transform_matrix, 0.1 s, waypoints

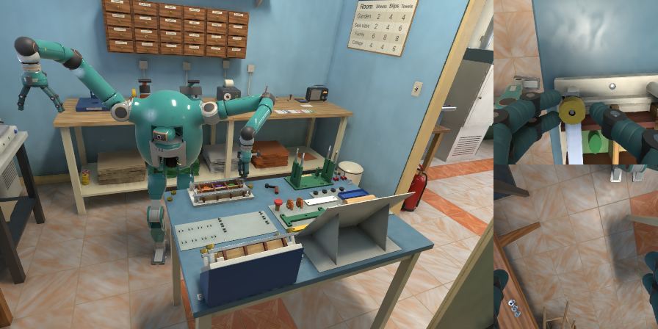R 373 -481 407, 0 0 -100, 0 100 0, 126, tips 0 -75 146, 12 74 147, -12 74 147. L 354 401 75, 0 -1 -100, 99 10 0, 26, tips 0 22 146, 12 -22 146, -12 -21 147. Base. Camera 1650 128 805, -87 19 -45, 17 98 9
right matrix: -1.000 0.001 0.000 0.373 0.001 1.000 0.001 -0.481 0.000 0.001 -1.000 0.407; gripper: 0.126; thumb: 0.000 -0.075 0.146; index: 0.012 0.074 0.147; middle: -0.012 0.074 0.147
left matrix: -0.104 0.995 0.004 0.354 0.995 0.104 -0.007 0.401 -0.008 0.004 -1.000 0.075; gripper: 0.026; thumb: 0.000 0.022 0.146; index: 0.012 -0.022 0.146; middle: -0.012 -0.021 0.147
base: 0.000 0.000 0.000

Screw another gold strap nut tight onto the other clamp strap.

right matrix: -1.000 0.000 0.001 0.373 0.000 1.000 0.000 -0.481 -0.001 0.000 -1.000 0.408
left matrix: -0.891 0.453 0.010 0.352 0.453 0.891 0.002 0.402 -0.009 0.006 -1.000 0.076
